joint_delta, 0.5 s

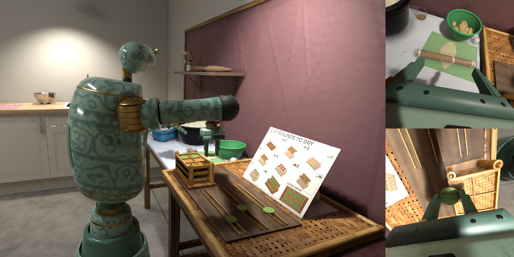R joints 105 19 -101 99 -115 97 140, 463 -46 189, -1 -2 -100, -100 0 1, 44. L joints 39 98 -52 135 39 -51 -90, 461 403 203, 77 4 -64, 5 -100 -1, 110. Torso joints 290. Base. Camera -45 -1102 563, 35 91 -21, 93 -35 3

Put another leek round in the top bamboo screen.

R454396503477468486594499 L500500500500499501500500 B500500500
